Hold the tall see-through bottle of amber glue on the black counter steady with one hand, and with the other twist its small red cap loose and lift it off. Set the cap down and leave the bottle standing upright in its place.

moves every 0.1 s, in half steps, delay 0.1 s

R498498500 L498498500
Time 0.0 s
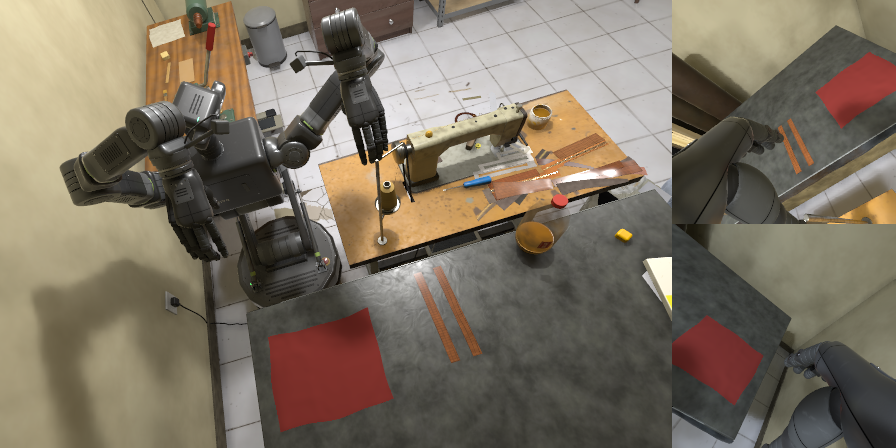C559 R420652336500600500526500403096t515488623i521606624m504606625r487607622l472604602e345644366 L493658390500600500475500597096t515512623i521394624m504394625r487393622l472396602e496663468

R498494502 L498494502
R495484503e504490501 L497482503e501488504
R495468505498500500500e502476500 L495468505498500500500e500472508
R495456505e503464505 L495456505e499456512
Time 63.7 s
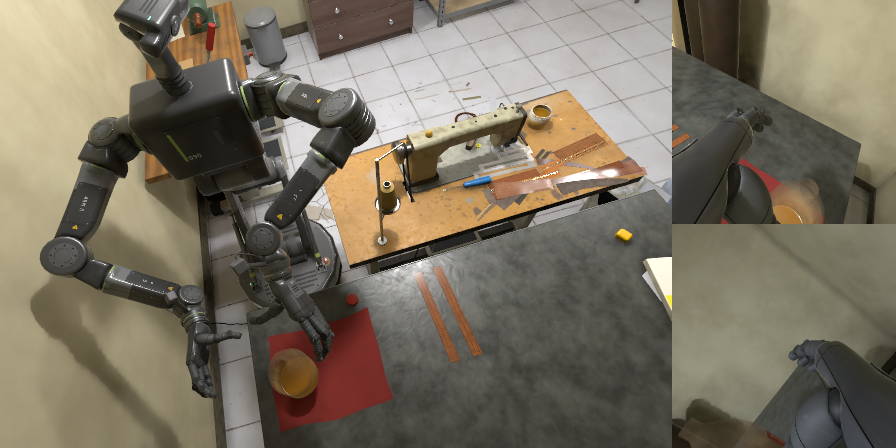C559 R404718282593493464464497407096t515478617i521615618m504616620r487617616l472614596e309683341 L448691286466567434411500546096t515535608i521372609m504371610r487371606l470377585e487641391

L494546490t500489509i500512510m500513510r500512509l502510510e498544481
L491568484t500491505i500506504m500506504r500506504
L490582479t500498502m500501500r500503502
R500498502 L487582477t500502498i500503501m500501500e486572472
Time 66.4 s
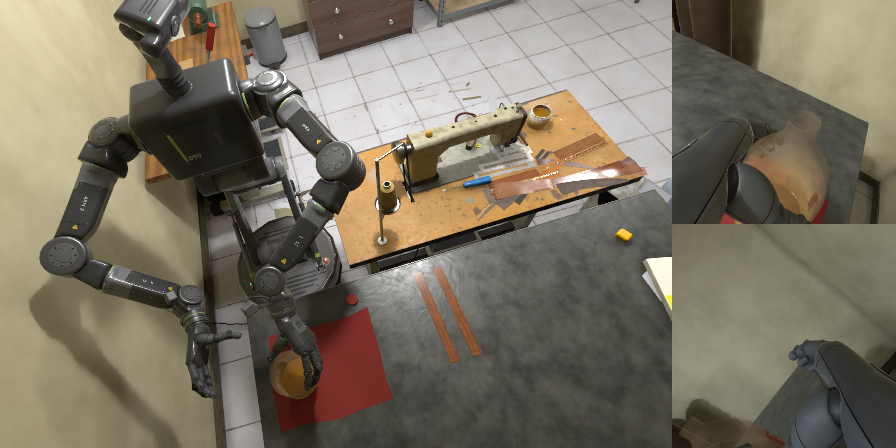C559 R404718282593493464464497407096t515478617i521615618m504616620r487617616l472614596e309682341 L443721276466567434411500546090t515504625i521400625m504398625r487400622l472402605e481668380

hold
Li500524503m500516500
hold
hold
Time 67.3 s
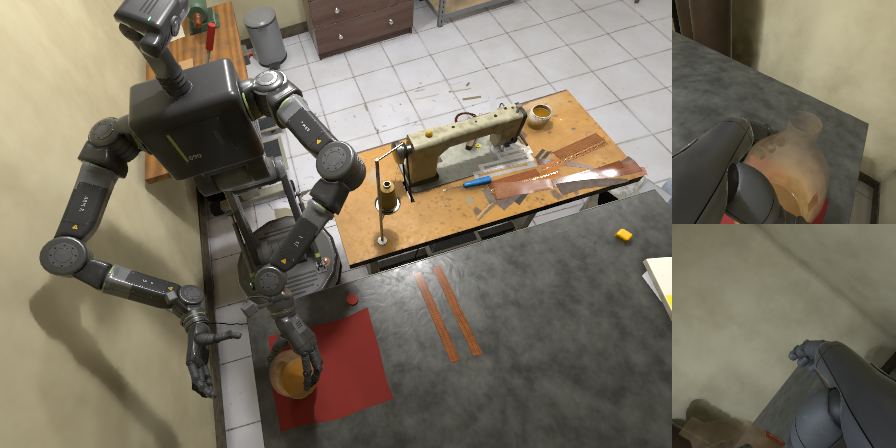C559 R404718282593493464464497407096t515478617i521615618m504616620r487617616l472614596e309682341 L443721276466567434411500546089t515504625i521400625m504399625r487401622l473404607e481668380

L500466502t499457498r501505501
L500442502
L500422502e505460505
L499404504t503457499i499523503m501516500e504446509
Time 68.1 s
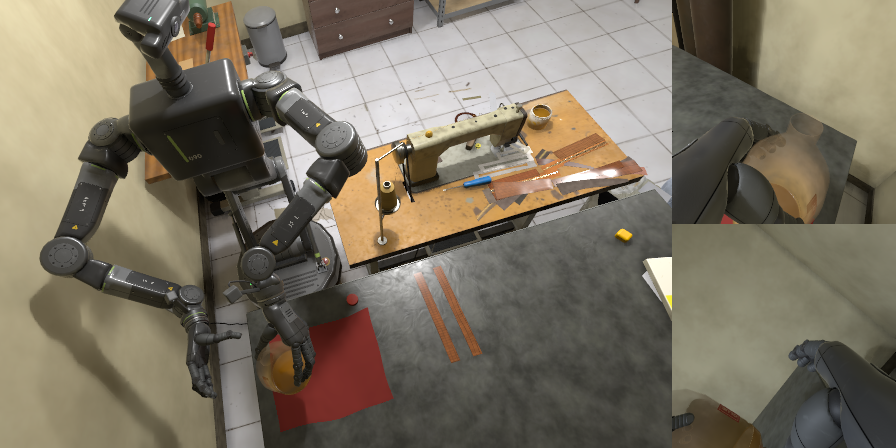C559 R404718282593493464464497407096t515478617i521615618m504616620r487617616l472614596e309682341 L443693277467567433410500544089t513504625i521401626m504400626r488401622l473404607e482651383

L543400520500484500500e510454521
L565420529498482500500e522464529
L580434536498482500500e533472538
L592456539500482500500t504456499m500515500r500505501e539482544
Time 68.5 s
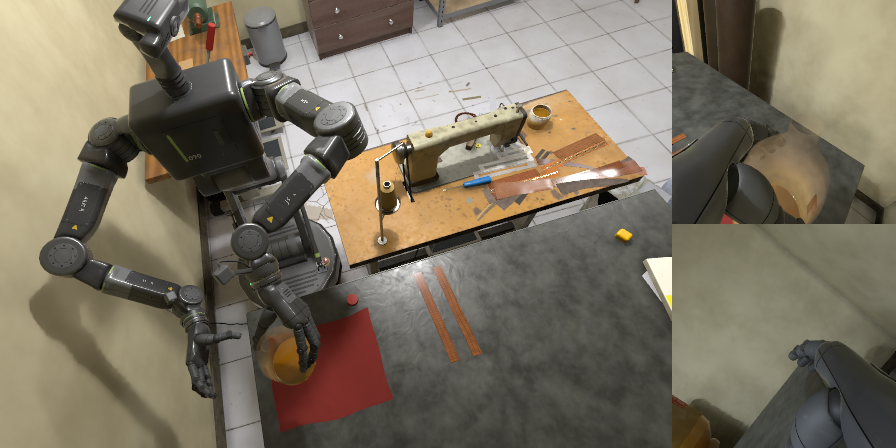C559 R404718282593493464464497407096t515478617i521615618m504616620r487617616l472614596e309682341 L454674280476566429406500533090t513505625i521401626m504400626r488401622l473404607e487643389

L598466540500484500500
L599480543500484500500
L599488543500482500500
L600490541498482500500e537504545
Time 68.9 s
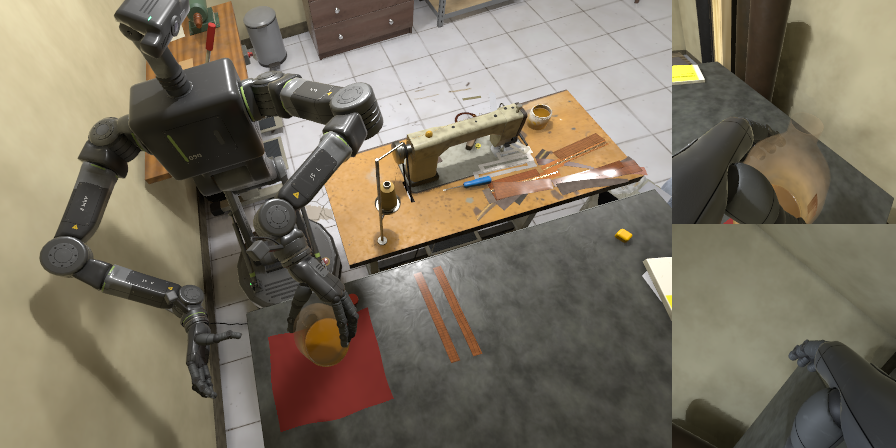C559 R404718282593493464464497407096t515478617i521615618m504616620r487617616l472614596e309682341 L477669290485566427402500520090t514505625i521401626m504400626r487402622l473404607e496643399

L600490541498482500500e535502547
L597490542500484500500e533506546
L599492543500484500500e529508543
L601492543500482498500e527510543
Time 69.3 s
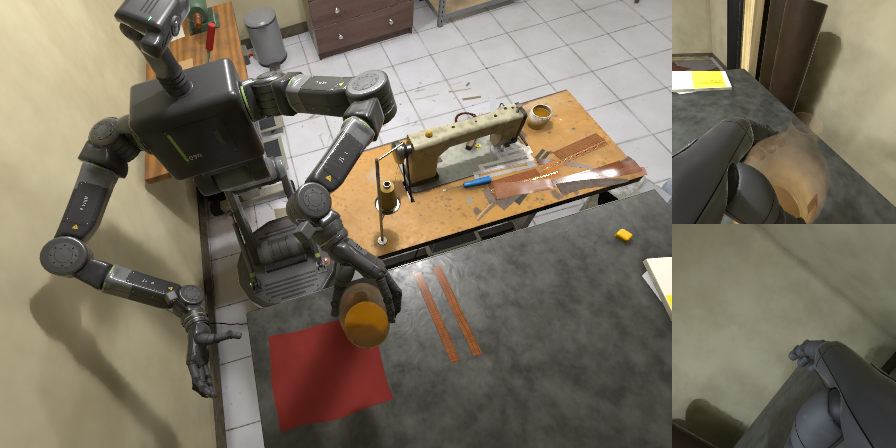C559 R404718282593493464464497407096t515478617i521615618m504616620r487617616l472614596e309682341 L496668297493566425400500509090t514505625i521401626m504400626r487402622l473404607e503644409

L599490543500482500500e524508540
L597492542500482500500e522510540
L597496542498482500500e520510539
L596498546498482498500e518512537
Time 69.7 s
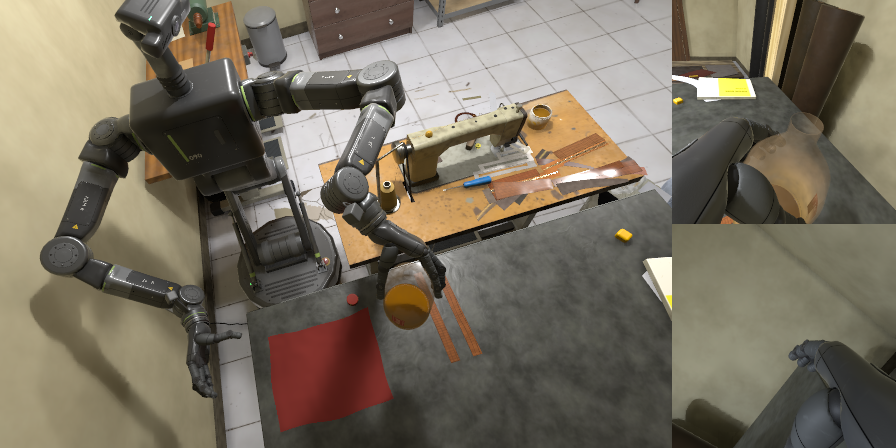C559 R405718282593493464464496407096t515478617i521615618m504616620r487617616l472614596e309682341 L520667306504566425400500495090t514505625i521401626m504400626r487402622l473404607e508646418

L594500547500482500500e517514534
L594506549500482500500e516516536
L591510551500484500500e515516534
L588514554500484500500e514516538
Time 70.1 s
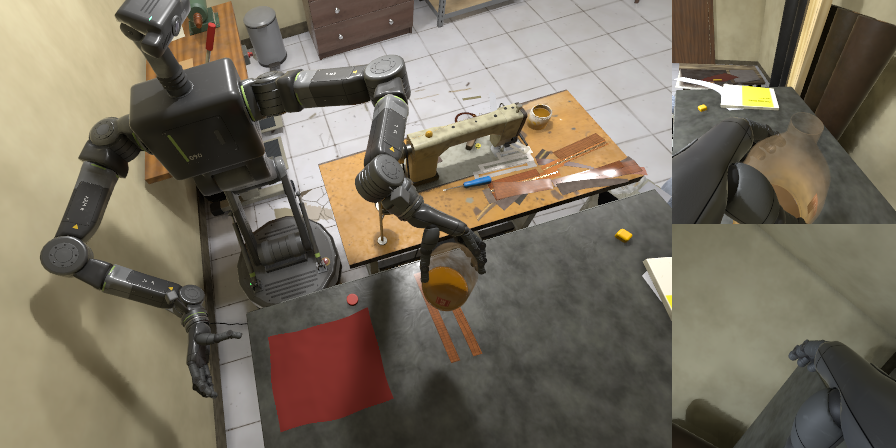C559 R405718282593493464464496407096t515478617i521615618m504616620r487617616l472614596e309682341 L538669315512566425401500484090t515505625i521401626m504400626r487402622l473404607e512649426

L587516558498482500500e513516534
L585520560498482498500
L585524560500482498500
L583528561500488500500
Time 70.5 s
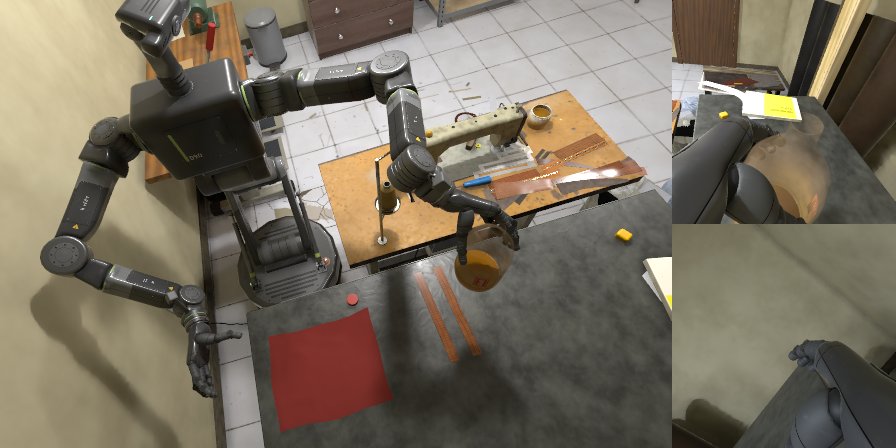C559 R405718282593493464464496407096t515478617i521615618m504616620r487617616l472614596e309682341 L559674328522565427404500471090t515505625i521401626m504400626r487402622l473404607e514653433

L580530563500492500500
L580532565t503457499i499521503r500504501
L578534564
L578534564e504514538
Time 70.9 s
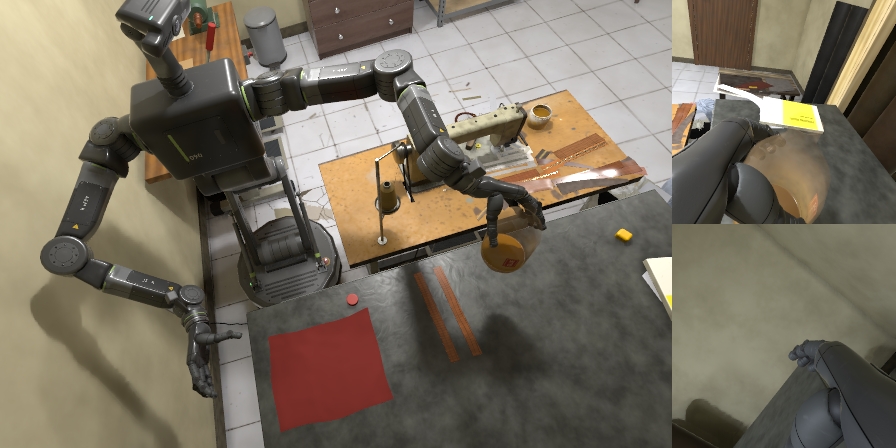C559 R405718282593493464464496407096t515478617i521615618m504616620r487617616l472614596e309682341 L575681339524565428405500468090t515505625i521401626m504400626r487402623l473404607e516658442

L578534564
L578536562
L576542562
L573548559
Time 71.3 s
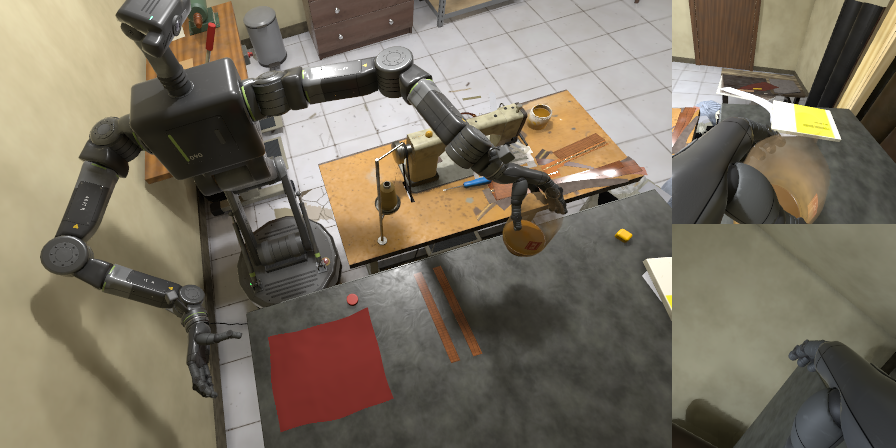C559 R404718282593493464464496407096t515478617i521615618m504616620r487617616l472614596e309682341 L591689352524565428405500468090t515505625i521400626m504400626r487402623l473404607e517661447

L569554556
L557564548
L545572537
L528570523
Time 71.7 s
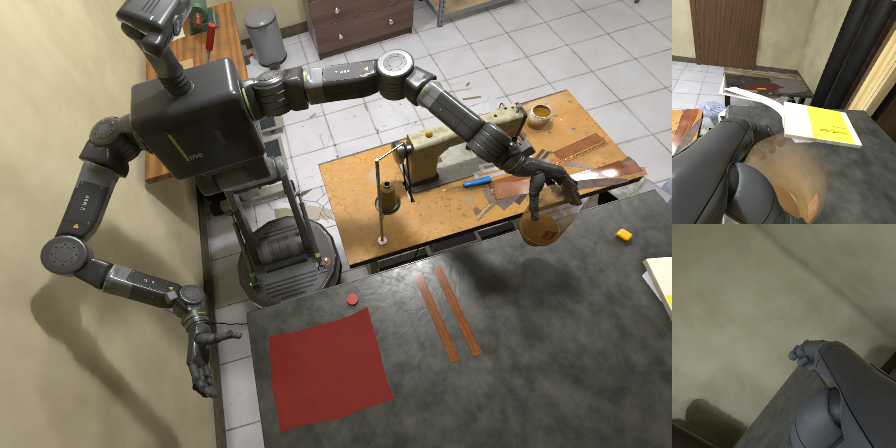C559 R405718282593493464464496407096t515478617i521615618m504616620r487617616l472614596e309682341 L605702362524565428405500468090t515505625i521400626m504400626r487402623l473404607e517665447

L515562514
L507546508
L503532507e500506482
L499514504
